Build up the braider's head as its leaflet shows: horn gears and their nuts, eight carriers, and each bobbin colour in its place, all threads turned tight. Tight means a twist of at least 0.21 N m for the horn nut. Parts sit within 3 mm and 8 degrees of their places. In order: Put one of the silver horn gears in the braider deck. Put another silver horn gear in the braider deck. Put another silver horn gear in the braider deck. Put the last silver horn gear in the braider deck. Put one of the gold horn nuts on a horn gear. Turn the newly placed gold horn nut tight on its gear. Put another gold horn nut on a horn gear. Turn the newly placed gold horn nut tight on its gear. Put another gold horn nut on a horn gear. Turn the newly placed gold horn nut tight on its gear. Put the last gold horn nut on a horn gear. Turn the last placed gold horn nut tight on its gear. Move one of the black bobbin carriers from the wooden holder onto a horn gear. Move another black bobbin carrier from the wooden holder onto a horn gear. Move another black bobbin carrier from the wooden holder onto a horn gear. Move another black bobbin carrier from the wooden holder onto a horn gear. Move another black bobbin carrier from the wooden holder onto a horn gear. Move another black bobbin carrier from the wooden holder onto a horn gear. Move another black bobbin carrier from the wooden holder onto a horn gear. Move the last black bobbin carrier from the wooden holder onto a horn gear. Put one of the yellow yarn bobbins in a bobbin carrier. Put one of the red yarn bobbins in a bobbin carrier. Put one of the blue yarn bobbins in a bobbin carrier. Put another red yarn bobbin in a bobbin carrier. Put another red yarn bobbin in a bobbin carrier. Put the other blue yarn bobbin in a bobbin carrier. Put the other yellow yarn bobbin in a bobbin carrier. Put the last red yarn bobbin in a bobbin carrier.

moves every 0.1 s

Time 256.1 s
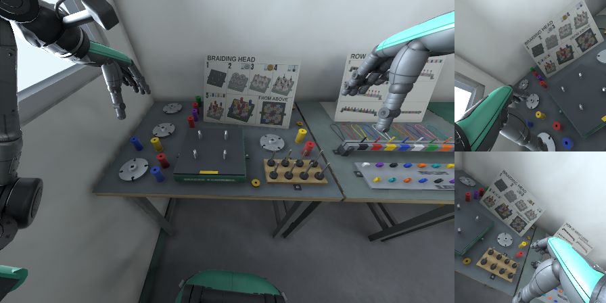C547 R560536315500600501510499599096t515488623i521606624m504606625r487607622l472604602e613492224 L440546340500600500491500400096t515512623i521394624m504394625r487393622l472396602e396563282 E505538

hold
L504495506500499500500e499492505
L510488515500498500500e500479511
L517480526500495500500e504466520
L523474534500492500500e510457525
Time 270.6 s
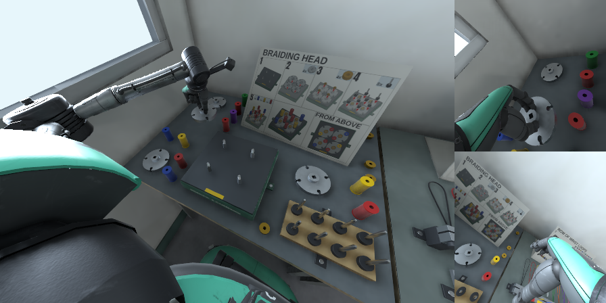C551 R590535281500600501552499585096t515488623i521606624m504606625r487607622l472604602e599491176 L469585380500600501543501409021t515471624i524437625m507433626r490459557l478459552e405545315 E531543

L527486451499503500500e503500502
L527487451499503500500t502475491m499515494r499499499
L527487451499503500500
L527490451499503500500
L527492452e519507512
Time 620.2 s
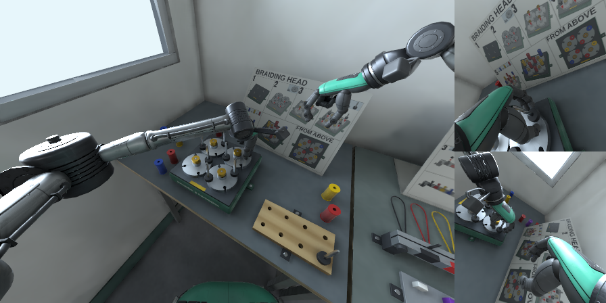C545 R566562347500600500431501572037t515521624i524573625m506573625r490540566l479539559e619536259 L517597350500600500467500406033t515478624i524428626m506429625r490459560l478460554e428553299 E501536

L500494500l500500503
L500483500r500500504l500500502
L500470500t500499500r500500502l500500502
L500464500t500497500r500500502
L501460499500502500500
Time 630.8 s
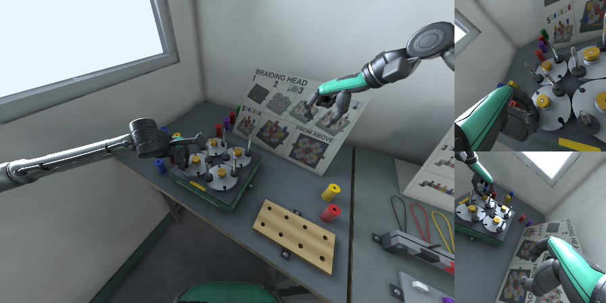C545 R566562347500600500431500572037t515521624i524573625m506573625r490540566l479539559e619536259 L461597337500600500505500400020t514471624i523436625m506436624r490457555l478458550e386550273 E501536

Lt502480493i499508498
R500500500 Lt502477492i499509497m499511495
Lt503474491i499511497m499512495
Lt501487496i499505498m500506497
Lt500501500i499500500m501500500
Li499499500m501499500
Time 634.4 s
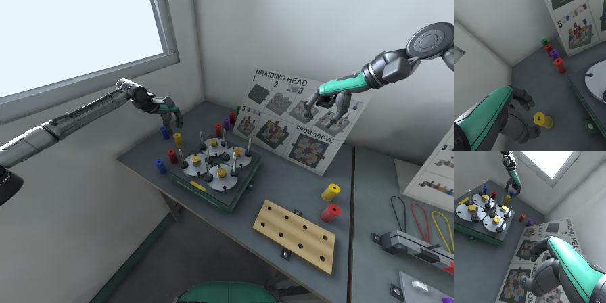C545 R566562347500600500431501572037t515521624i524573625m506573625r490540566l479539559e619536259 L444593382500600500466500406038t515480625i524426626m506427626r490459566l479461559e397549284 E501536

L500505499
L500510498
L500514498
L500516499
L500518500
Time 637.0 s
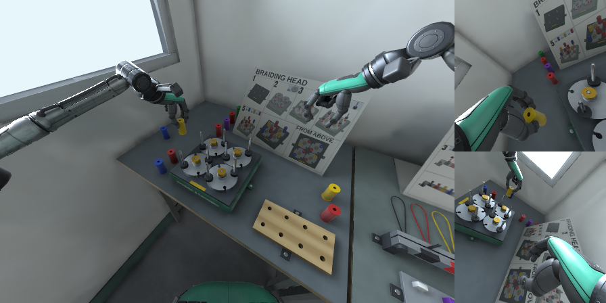C545 R566562347500600500431501572037t515521624i524573625m506573625r490540566l479539559e619536259 L454581374500600500467500406023t515471624i524434625m506433626r490460560l479461554e395545284 E501536

L538464473r500499497l500499498
L539468472l500499498
L537472473t501481494
L531484478r499499499l500499499
L522495484
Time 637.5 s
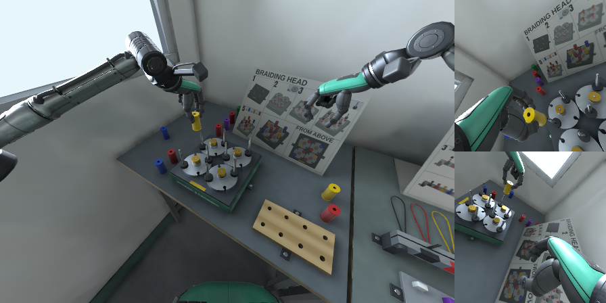C545 R566562347500600500431501572037t515521624i524573625m506573625r490540566l479539559e619536259 L473566360500600500467500406022t515471624i523435625m505433625r490458557l478459551e399541288 E501536

L511501492e503497502
Lt501487497i500506499m501507498r500499499
hold
Lr500499499
Li499505498
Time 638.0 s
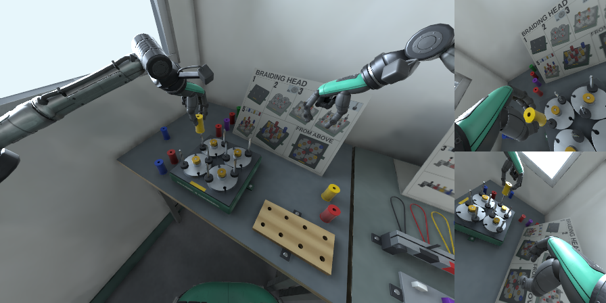C545 R566562347500600500431501572037t515521624i524573625m506573625r490540566l479539559e619536259 L475567359500600500467500406023t514472624i524435625m507433626r490457556l478459551e400541288 E501536

L500500500t501488497i499505499
L501502499t501489497i499504499
L501504499m499507497
L501505499
L500505500
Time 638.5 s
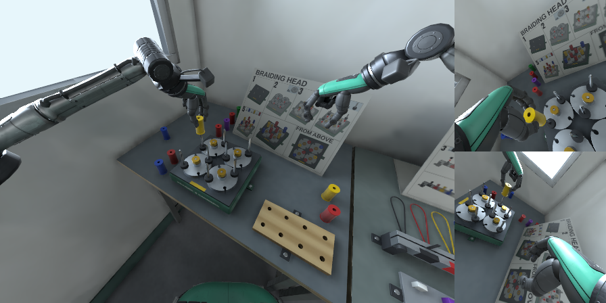C545 R566562347500600500431501572037t515521624i524573625m506573625r490540566l479539559e619536259 L475569359500600500467500406023t515472624i524434625m506433625r490457556l478459551e400541288 E501536

L500505500
L500505500
L500505500t501488497i499505499
L500504500
hold
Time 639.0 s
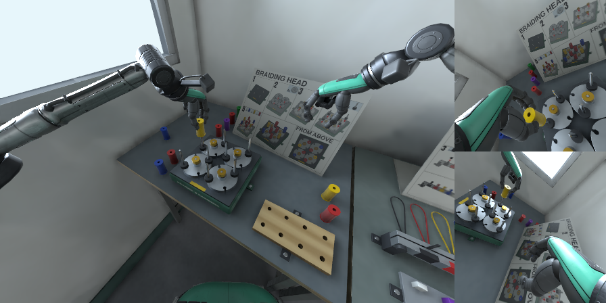C545 R566562347500600500431501572037t515521624i524573625m506573625r490540566l479539559e619536259 L475571359500600500467500406023t515472624i524435625m506433625r490457556l478459551e399543288 E501536

hold
L500500499
hold
L500501500
L500508500
L500516500
L500521499
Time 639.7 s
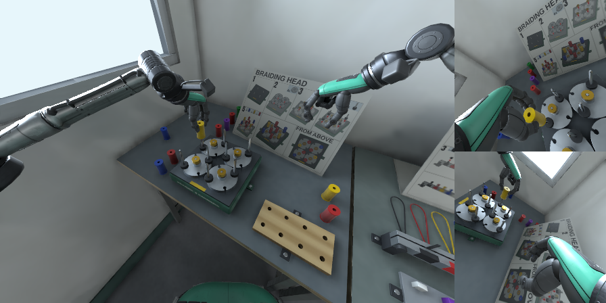C545 R566562347500600500431501572037t515521624i524573625m506573625r490540566l479539559e619536259 L475574359500600500467500406023t515472624i524435625m506433625r490457556l478459551e399544288 E501536

L500522500
L500522500
L500521500
L500514500
L499508500
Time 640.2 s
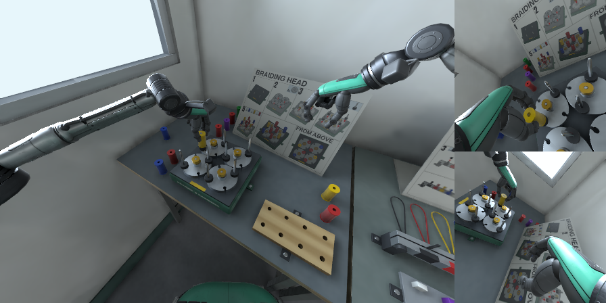C545 R566562347500600500431501572037t515521624i524573625m506573625r490540566l479539559e619536259 L475585359500600500467500406023t515472624i524435625m506433625r490457556l478458551e399548286 E501536

L499503500
hold
hold
hold
Lt500494499i499503499m500503499
Lt500500501i500500501m500501500
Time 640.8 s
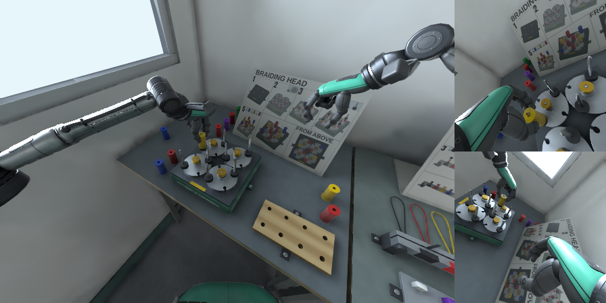C545 R566562347500600500431501572037t515521624i524573625m506573625r490540566l479539559e619536259 L475585359500600500467500406024t514473625i524435625m506433625r490457556l478459551e399549286 E501536

Lt500501500i500499500m500499500
Lt500501500i500498500m500498500
Lt500502499i500497499m500497500
Lt500503500i500497500m500497500
Lt500506500i500494500m500495500r500501504l500500502
Lm500497500l500501503
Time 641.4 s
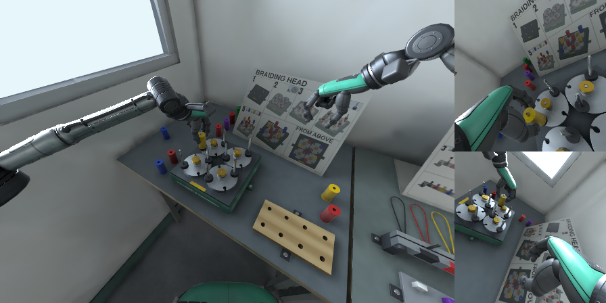C545 R566562347500600500431501572037t515521624i524573625m506573625r490540566l479539559e619536259 L475586359500600500467500406033t514477625i524430625m506428625r490457557l478458551e399549286 E501536

Lt501503500r500502507l501502506
hold
L500494500m501500500r500499503l500500503
L500484500r500500502l500500502
L497477499500499500500r500500502l500500502
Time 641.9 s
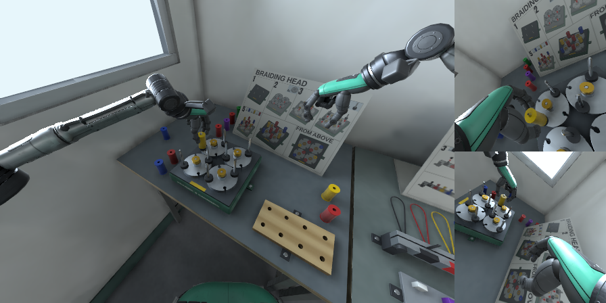C545 R566562347500600500431501572037t515521624i524573625m506573625r490540566l479539559e619536259 L475583359500600500467500406038t515480625i524427625m506427625r490458563l478460557e399548286 E501536

L490478499500497500500e494488498
L478488498500493500500
L465501497500489500500r500501501
L457512496500486500500
L455519496500484500500
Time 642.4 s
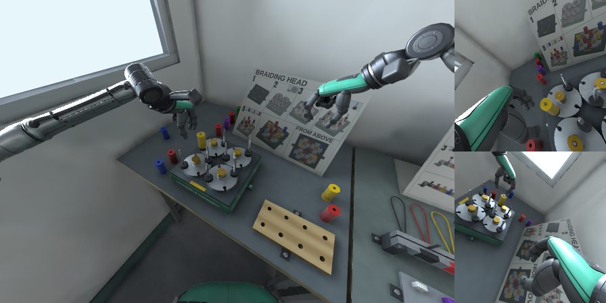C545 R566562347500600500431500572037t515521624i524573625m506573625r490540566l479539559e619536259 L463580358500600500480500402038t515480625i524427625m507427625r490460566l478460559e392545281 E501536

L457523496499483500500
L461526496499485500500
L469525497500488500500
L479522498500492501500
L489516499500495501500
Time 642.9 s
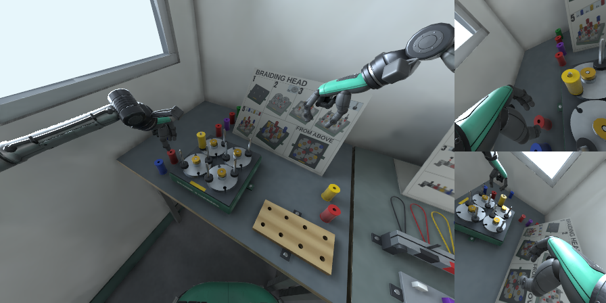C545 R566562347500600500431500572037t515521624i524573625m506573625r490540566l479539559e619536259 L445591357500600500503500400038t515480625i524427625m507427625r490460566l478460559e385548272 E501536

hold
hold
hold
L500500500
L500501500
L500505499
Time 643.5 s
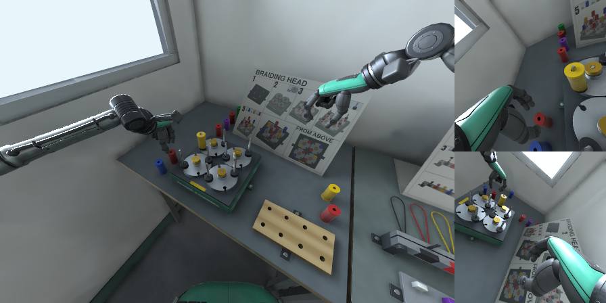C545 R566562347500600500431501572037t515521624i524573625m506573625r490540566l479539559e619536259 L444594357500600500505500400038t515480625i524427625m507427625r490460566l478460559e385549272 E501536

L500509499
L500514499e499501499
L500517499
L499518500
L500518500
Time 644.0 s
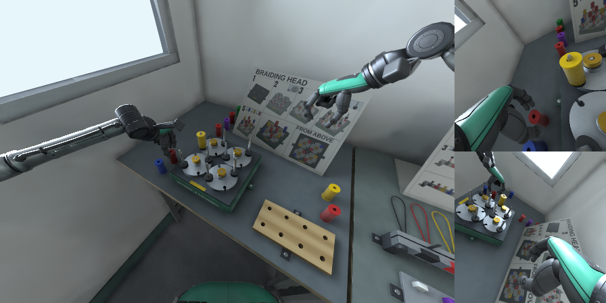C545 R566562347500600500431501572037t515521624i524573625m506573625r490540566l479539559e619536259 L444600357500600500505500400038t515480625i524427625m507427625r490460566l478460559e385550271 E501536

L500513500
L500507499
hold
hold
hold
Lt500494500i500506500m500505500
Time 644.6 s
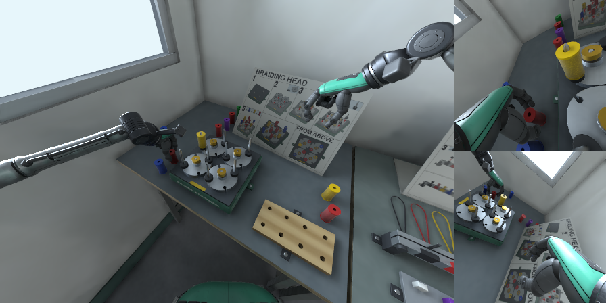C545 R566562347500600500431501572037t515521624i524573625m506573625r490540566l479539559e619536259 L444604357500600500505500400038t515480625i524427625m507427625r490460566l478460559e385551271 E501536

Li500510500
Lt500494500i500505500m500505500
Lt500495500i500505500m500505500
Lt500499500i500501500m500503500
Lt500491498i499506499m499504499r500500499
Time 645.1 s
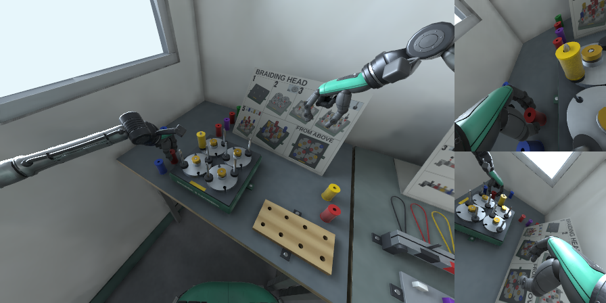C545 R566562347500600500431501572037t515521624i524573625m506573625r490540566l479539559e619536259 L444604357500600500505500400026t515475625i524434626m507433626r490460566l478460559e385551271 E501536

Lt501483495i499509497m499506497r500500497l500500497
Lt501482494i499509497m499507497l501500497
L502493499500501500500t502482495i499510497m500508497r500500497
L505480498t502484495r500500497l501499498
L513466496500503500500t502483495l500499498
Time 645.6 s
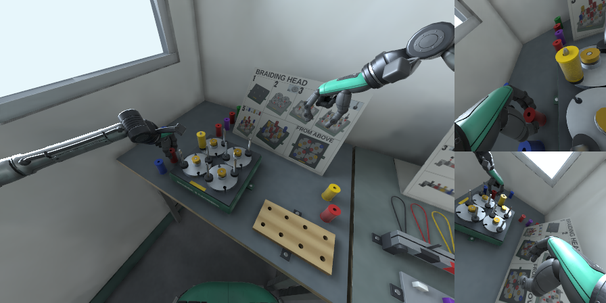C545 R566562347500600500431501572037t515521624i524573625m506573625r490540566l479539559e619536259 L444603356500600500504500400023t515472624i524435625m506433625r490460563l479460556e385550271 E501536

L523458492500506500500r500500497l500500498
L533456488500508500500t503482495i498510497m500509497r500500497l500500498
L538458485500509500500i498511497l500499498e510488516
L542460484499509500500t503480494m500510496r500499498l500499498e513487519
L543461484499509500500r500499498l500499498
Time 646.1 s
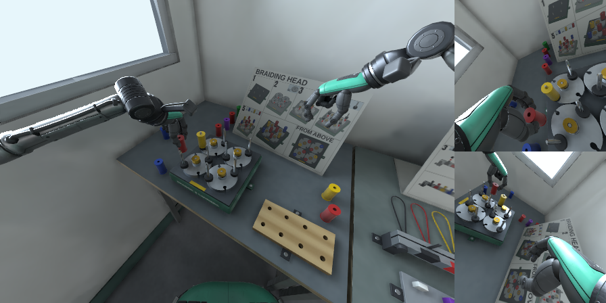C545 R566562347501600500431501572037t515521624i524573625m506573625r490540566l479539559e619536259 L461581350500600500492500400023t515473624i524435625m507434625r490460558l478459553e388545278 E501536

L543463484500509500500m499509497
L542466484500508500500r500499499
L537475486500506500500
L529487489500504500500t502481495r499499499
L517498493r499499499
